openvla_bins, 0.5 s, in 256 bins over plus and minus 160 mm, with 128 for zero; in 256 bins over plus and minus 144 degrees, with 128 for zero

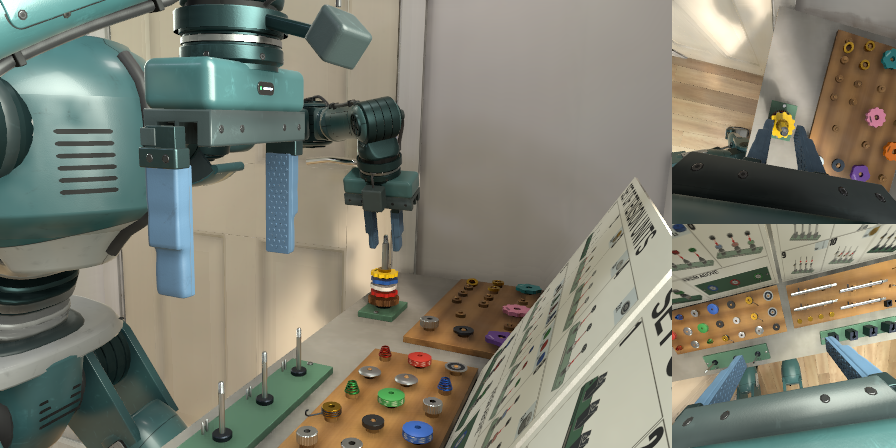R -67 19 380, -2 98 19, -41 16 -90, 110. L 82 28 943, 11 88 47, 91 10 -39, 30. Base. Camera 326, 2 -98 -19

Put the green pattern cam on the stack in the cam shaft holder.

128 128 128 128 128 128 255 183 113 125 125 114 126 129 128 128 128
